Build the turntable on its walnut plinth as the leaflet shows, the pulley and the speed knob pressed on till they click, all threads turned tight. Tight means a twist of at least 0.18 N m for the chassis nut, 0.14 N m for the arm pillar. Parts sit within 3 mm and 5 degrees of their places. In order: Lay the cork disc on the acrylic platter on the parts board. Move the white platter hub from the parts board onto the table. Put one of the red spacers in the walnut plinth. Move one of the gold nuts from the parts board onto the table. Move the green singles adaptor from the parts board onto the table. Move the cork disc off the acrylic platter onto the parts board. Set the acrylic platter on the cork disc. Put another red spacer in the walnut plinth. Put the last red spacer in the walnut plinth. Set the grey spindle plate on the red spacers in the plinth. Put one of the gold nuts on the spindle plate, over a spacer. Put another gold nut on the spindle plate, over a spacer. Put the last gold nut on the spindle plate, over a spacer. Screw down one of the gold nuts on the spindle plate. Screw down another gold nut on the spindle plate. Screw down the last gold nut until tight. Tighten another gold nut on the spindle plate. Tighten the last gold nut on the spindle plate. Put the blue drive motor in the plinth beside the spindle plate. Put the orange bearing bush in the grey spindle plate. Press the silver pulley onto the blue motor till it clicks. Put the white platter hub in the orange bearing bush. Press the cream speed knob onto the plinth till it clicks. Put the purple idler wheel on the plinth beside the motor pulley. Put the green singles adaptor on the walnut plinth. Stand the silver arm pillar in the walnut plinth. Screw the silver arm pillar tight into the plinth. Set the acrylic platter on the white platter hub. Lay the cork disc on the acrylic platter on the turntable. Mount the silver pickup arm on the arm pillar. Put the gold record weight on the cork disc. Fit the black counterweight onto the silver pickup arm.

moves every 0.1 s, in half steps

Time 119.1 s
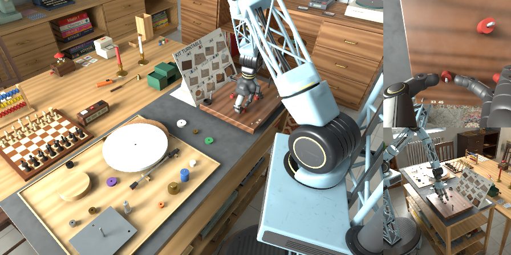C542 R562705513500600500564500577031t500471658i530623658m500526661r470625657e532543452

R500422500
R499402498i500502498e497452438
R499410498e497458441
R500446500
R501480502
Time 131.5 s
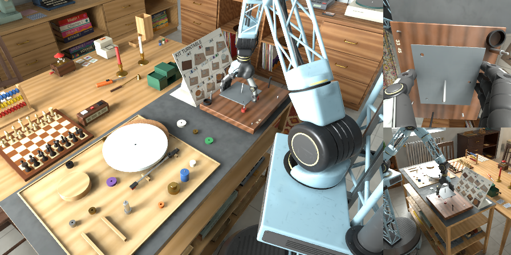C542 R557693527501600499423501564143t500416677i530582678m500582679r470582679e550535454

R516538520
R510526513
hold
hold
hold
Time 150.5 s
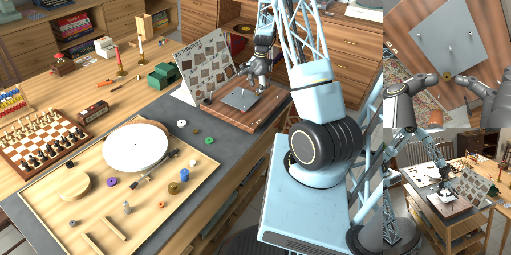C542 R576690535500600500474500597033t500470658i530625657m500526661r470623659e559538460

R396472445500506500500
R380500442500508500500e432484452
R378506438500506500500
R379508437498506501500
R381510439497506500500
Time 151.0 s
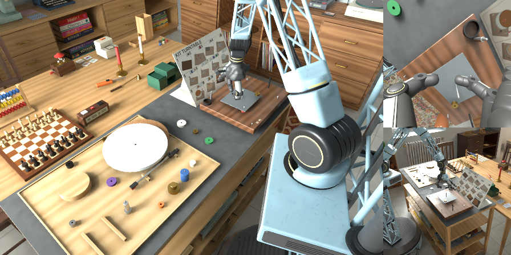C542 R545690519500600500481500598033t500470658i530625657m500526661r470623659e543532446

R379510440499506498500
R377508441500506500500
R377508444500506503500
R378508446498506501500
R376510445500508500500
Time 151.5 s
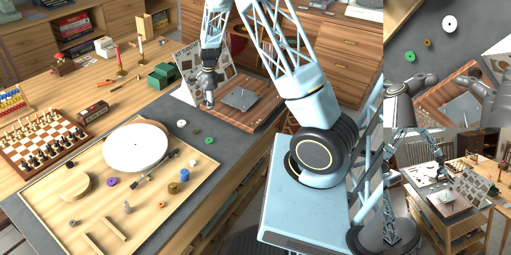C542 R516692505501600500486500599033t500470658i530625657m500526661r470623659e527533434

R372508448500508500500
R373508452498506501500
R374508456498506501500
R374510456501506502500
R373510458501506502500
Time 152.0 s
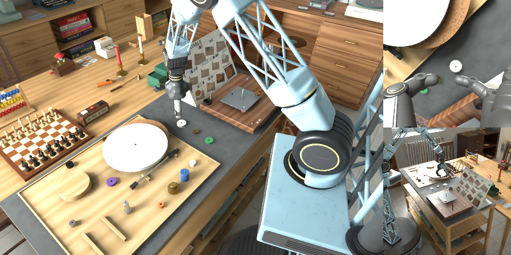C542 R479695491501600500493500600033t500470658i530625657m500526661r470623659e510538422

R371508462501506502500e437536458
R370508465500506500500e437540458
R370510465500506500500e440544463
R370510467500506503500e445548469
R370508470500506503500
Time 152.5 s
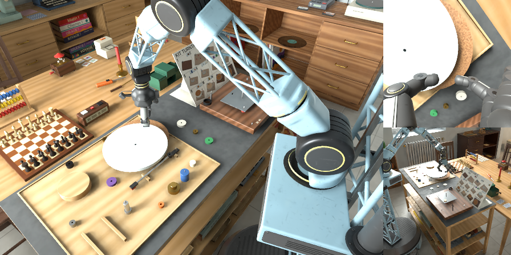C542 R444697482501600499499501600033t500470658i530625657m500526661r470623659e493550412

R368508471501506502500
R368508471501506502500
R371510472500508503500
R372512473500508503500
R381516474501506502500
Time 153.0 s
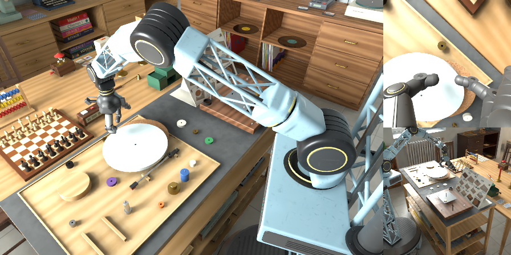C542 R409700475501600500506500600033t500470658i530625657m500526661r470623659e479567406

R414526481
R451534490500502503500
R472538497
R475536497500502503500
R485524497
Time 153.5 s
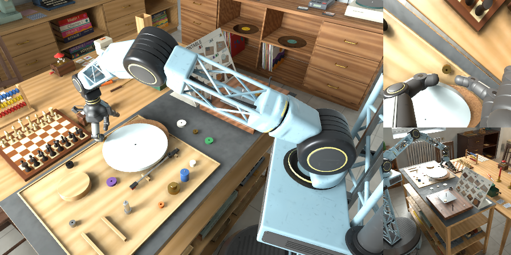C542 R397709472501600499508500600033t500470658i530625657m500526661r470623659e472581407

R494508499
hold
hold
R500528500
R500550500
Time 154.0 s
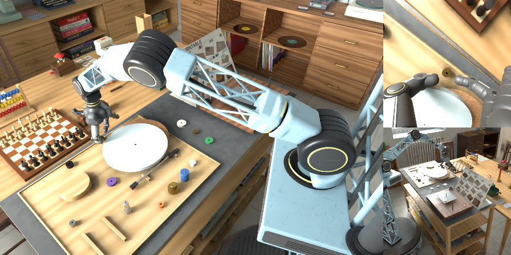C542 R397711472500600500508500600033t500470658i530625657m500526661r470623659e472583407

R500542500
R500514500
hold
hold
Rt500502500m500498500r500502498
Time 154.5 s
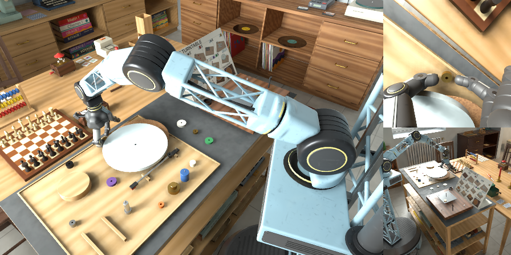C542 R397716472501600500508500600033t500470658i530625657m500526661r470623659e471586408

Rt500505500m500494500
Rt500505500
Rt500504500m500494500
Rt500503500m500494500
Rt500503500m500494500
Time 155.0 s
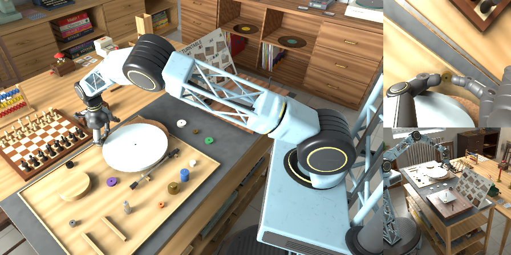C542 R397716472500600500508500600019t500476658i530625657m500518661r470622659e471586408

Rt500504499m500499499
Rt500500499m500499499
Rt500501498i500498502m500495497r500502498
Rt500503498i500494505m500491496r500498502
Rt500505497i500493506m500489495r500494505
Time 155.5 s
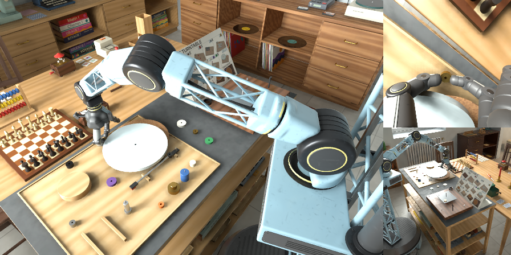C542 R397716472500600500508500600016t500476658i530621660m500516660r470620661e471586408

Ri500493506r500492507
Rt500507497i500492506r500492506
Ri500492506r500493505
Ri500492506r500494504
R500500500i500492505r500494504
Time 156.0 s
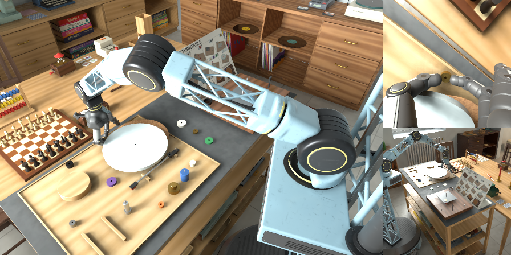C542 R397716472500600500508500600016t500477658i530611668m500516660r470609670e471586408

R500498500
R500496500
R500492500i500496502r500498501
R503484500i500495503
R519450505
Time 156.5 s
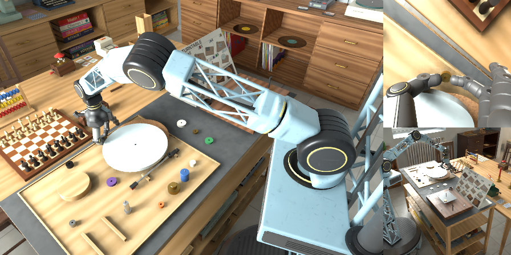C542 R397713472501600500508500600016t500477658i530602673m500516660r470604672e471585408

R543420512i500496502r500498501
R581424525e538414493
R614454535r500497501
R631476540i500498501r500497501
R635480542r500497501
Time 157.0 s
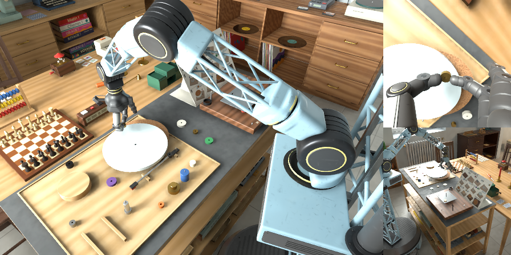C542 R423700480500600500508500600016t500477658i530598675m500516660r470600674e482564408

R636482541i500498501r500496502
R636484541r500495502
R635484542
R633484546
R631484550
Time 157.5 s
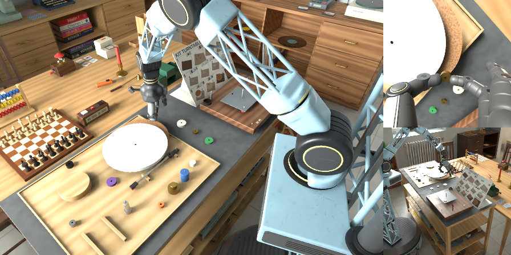C542 R455696490500600500508500600016t500477658i530597676m500516660r470595676e497548416

R630484553
R629484554
R627484558e549476540
R625484562
R625484565
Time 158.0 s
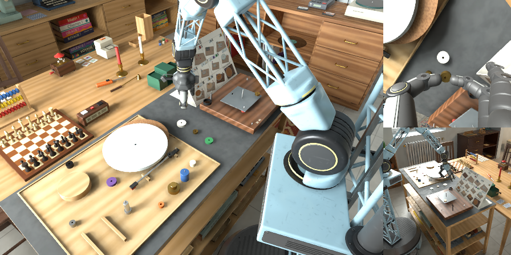C542 R493691506500600500508500600016t500477658i530597676m500516660r470595676e512539428

R624484568
R621484570
R618486573
R618484575
R617484578
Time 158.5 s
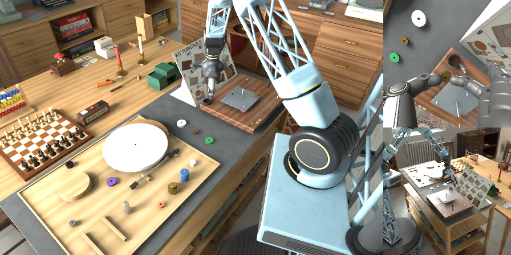C542 R525687526500600499508501600016t500477658i530597676m500516660r470595676e527538442

R616486577
R614494573
R606506567
R571526546
R533542522e504530535
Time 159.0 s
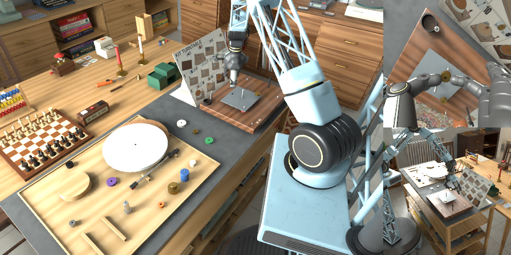C542 R550690542500600499508501600016t500477658i530597676m500516660r470595676e540542456

R513552507
R511548507
R509530505
hold
hold
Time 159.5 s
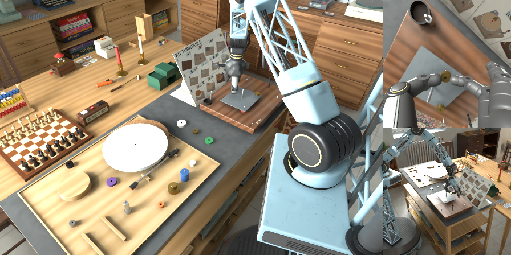C542 R552698543500600499508501600016t500477658i530597676m500516660r470595676e539548462

hold
R499504498
R499506498
R499510498
R500512500
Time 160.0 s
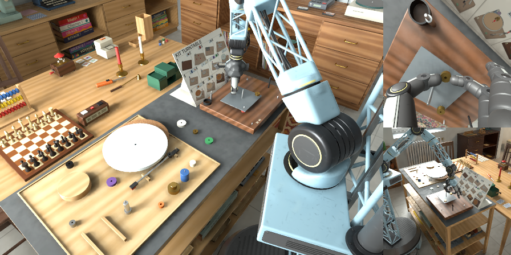C542 R551700543500600499508500600016t500477658i530597676m500516660r470595676e539548462

hold
R500502500
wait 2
R500502500
R500504500
hold
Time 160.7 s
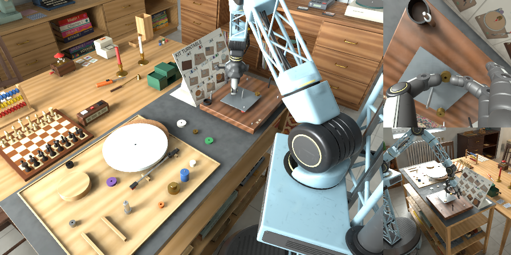C542 R551701543500600500508500600016t500477658i530597676m500516660r470595676e539549463

hold
Rt500505498m500492497
Rt500502499m500497499
Rt500499500m500501500
hold
Rt500498500m500502500
Rt500498500
Rt500496500i500512494m500506500r500512494
Rt500494500i500517490m500509500r500520489
Ri500519487r500520488
Rt500498500r500516489
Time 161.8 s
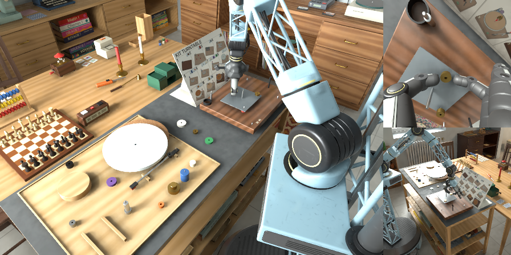C542 R551701543500600500508500600030t500471658i530611668m500525660r470612667e539549463

Ri500509493r500511491
Rr500507494
R496494495r500504496
R479466476i500505496
R457438452i500505496
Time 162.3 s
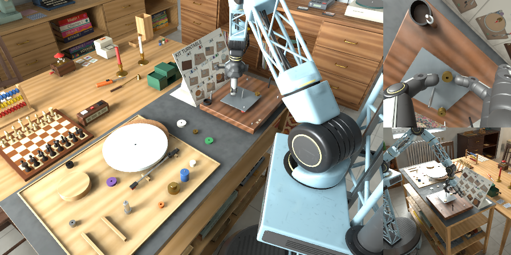C542 R551700542500600499508501600032t500471658i530617664m500527660r470623658e538547460

R433446425i500505496r500501499
R419476406i500505495
R411498400i500504496
R408500396i500504496
R410498395i500503497
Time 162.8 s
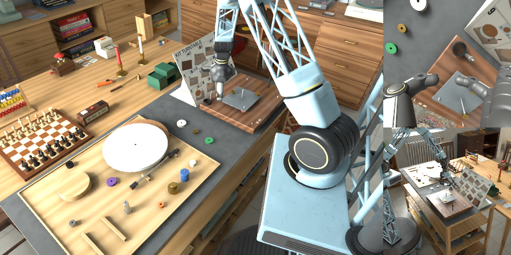C542 R529691518500600500508500600032t500471658i530620661m500527660r470624657e530535441

R411500397
R411502400e458484431
R413510403i500503497
R422530411i500503497
R438552427i500503497
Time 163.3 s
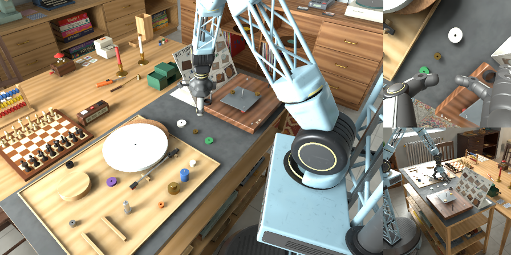C542 R508693494500600500508500600032t500471658i530618662m500527660r470624657e519532424

R464562457i500507494
R485560484
R499556498i500508493
R500552500i500503497
R500532500
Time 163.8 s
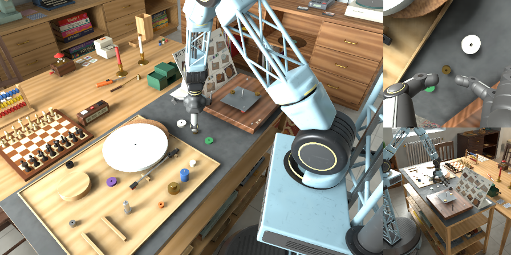C542 R502708486501600500508500600032t500471658i530625657m500527660r470624657e512540430

hold
hold
hold
hold
R502528499
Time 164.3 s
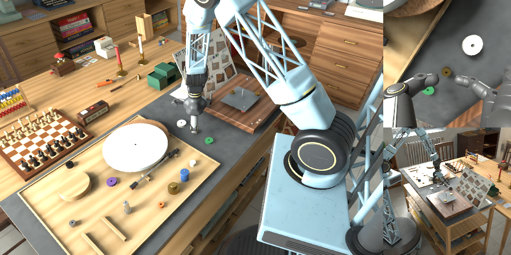C542 R501711486500600500508500600032t500471658i530625657m500527660r470624657e512541431

R502550496
R500542497
hold
R502498499
hold
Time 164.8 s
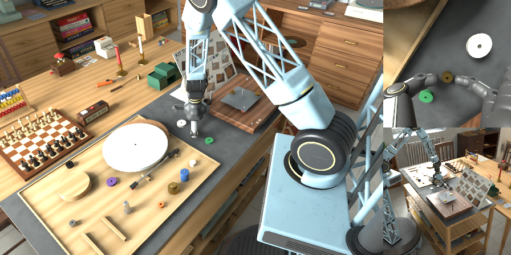C542 R502718485500600500508500600032t500471658i530625657m500527660r470624657e511545435

Rt500502500m500498500
Rt500505500m500495500
Rm500495500
Rt500504500m500495500
Rt500503500m500495500
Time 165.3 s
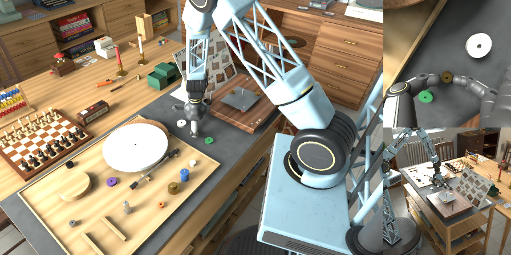C542 R502718485500600500508500600023t500475658i530625657m500522660r470624657e511545435

Rt500503500m500495500
Rt500503500m500495500
Rt500504500m500495500
Rt500500499m500498499
Rt500502498i500496504m500494497r500497503
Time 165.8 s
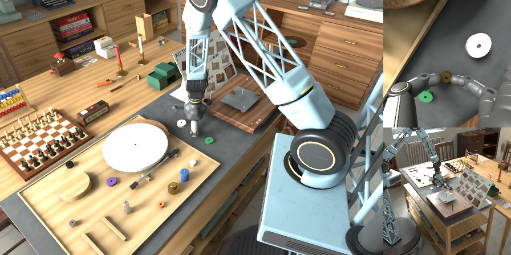C542 R502718485500600500508500600017t500477659i530625657m500518661r470624657e511545435

Rt500505496i500493506m500491494r500494505
Ri500493506m500490495r500493506
Rt500507497i500492506m500489495r500492506
Ri500492506r500492506
Ri500492506r500492506
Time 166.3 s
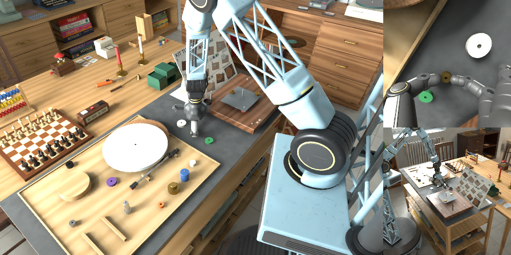C542 R502718485500600500508500600017t500477658i530615665m500517660r470615665e511545435

Ri500492505r500492505
Ri500492505r500492505
Ri500492505r500492505
R500498500i500492505r500492505
R500496500i500494503r500492504
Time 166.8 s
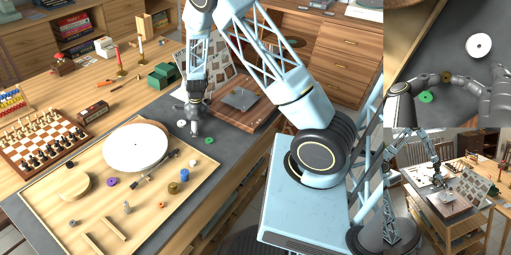C542 R502718485500600500508500600017t500477659i530603673m500517661r470603672e511545435

R500492500
R503486500t500507496r500495502
R513452500500506500500i500497501r500496502
R530420502500516500500
R567416504500532500500i500496501
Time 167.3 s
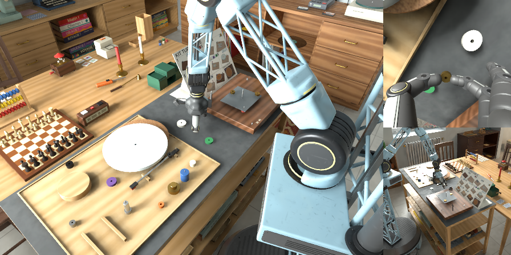C542 R505708486500600500513500599017t500477659i530597675m500517661r470595676e515538430

R599438506499548498500
R618454514499558498500
R622460519499562498500
R618462530500562500500e532484505
R613464546500564500500
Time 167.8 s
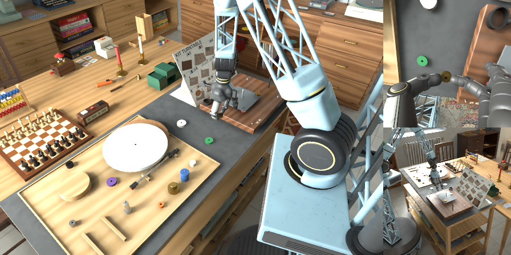C542 R533695490500600500560500580017t500477659i530594676m500517661r470594676e527529427

R605464562499564498500
R598468573499562498500
R591478581499560498500
R582490578500554497500
R554514552500536497500
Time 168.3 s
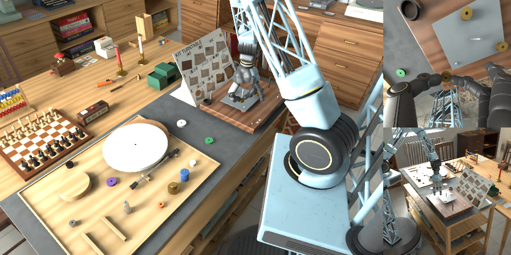C542 R559688509499600499593501536017t500477659i530594676m500517661r470594676e530533437

R524536524502516499500
R509548508502506499500
R506546508502504499500
R505528503
hold
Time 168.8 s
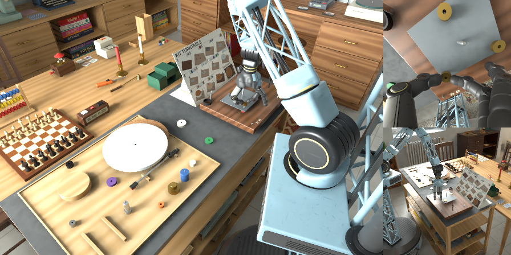C542 R563698513500600499596500527017t500477659i530594676m500517661r470594676e529540446

R500500497501500502500
hold
hold
R497502500
R496504501
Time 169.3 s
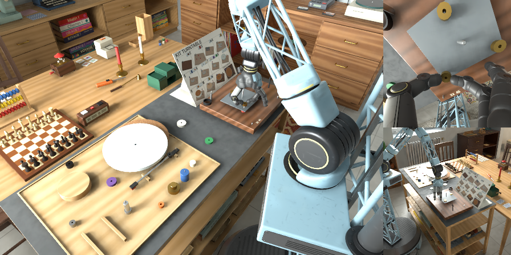C542 R563698512500600499596501527017t500477659i530594676m500517661r470594676e529540447

R498510501
R500512500
R499508498
hold
hold
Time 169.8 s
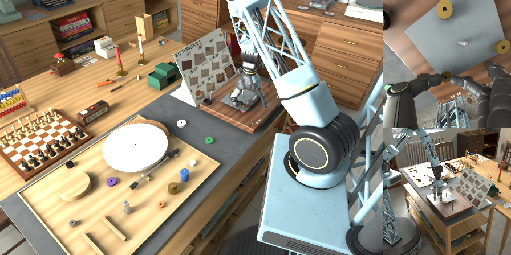C542 R562700512500600499596500527016t500477658i530594676m500516660r470594676e529541448

hold
R497504500
hold
R497504500
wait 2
Rt500503499m500494498
Rt500500501m500499500
Rt500499500m500501500
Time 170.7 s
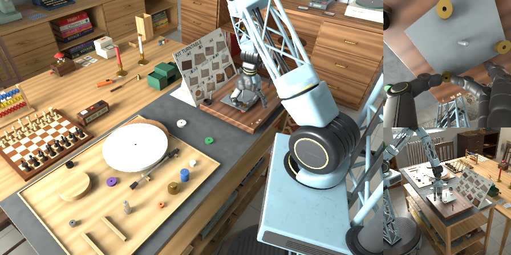C542 R562701513500600499596500527016t500478658i530594676m500517661r470594676e529541448

hold
Rt500498500m500501500
Rt500498500i500502499m500502500r500502499
Rt500495500i500504498m500506500r500504498
Rt500493500i500514493m500511500r500516491
Rt500495500i500522488m500508500r500520489
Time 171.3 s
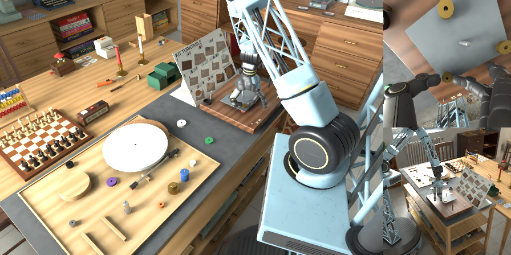C542 R562701512500600499596501527027t500473658i530599673m500524660r470600674e529542448

Ri500520488m500504500r500520488
Ri500515489r500514489
Ri500508493m500499499r500507494
R500484500i500505495r500505496
R500456500i500503497m500499500
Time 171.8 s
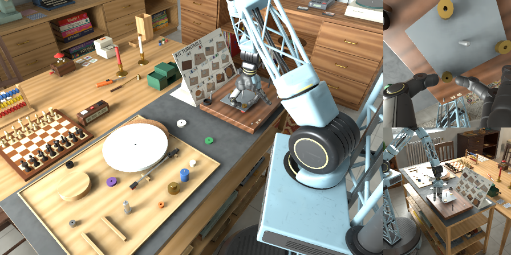C542 R562701512500600499596501527034t500470658i530622659m500528660r470618663e529541448

R500434500r500505496
R502428499r500503497
R500446500
R501474502r500503498
Rr500504496
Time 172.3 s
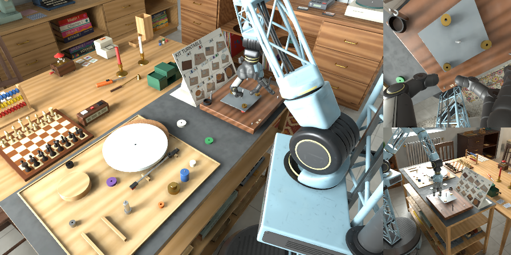C542 R562686512499600500596501527033t500470658i530624657m500527660r470622659e530533439

Rr500502498
Rr500501499
Rt500509504i500489509m500495502r500488510
Rt500507506i500488509
Rt500508505i500488509m500495502r500488509
